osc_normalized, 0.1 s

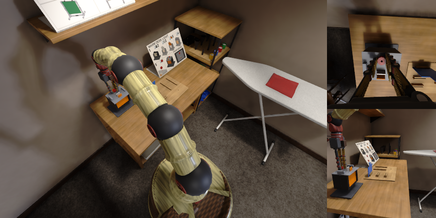R 803 -40 168, -1 0 -100, 22 -98 0, 28. Camera 34 144 945, 43 -37 -82, -65 -76 0

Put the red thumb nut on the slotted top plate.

[0.000, 0.000, 0.000, 0.000, 0.000, 0.000, 0.46]
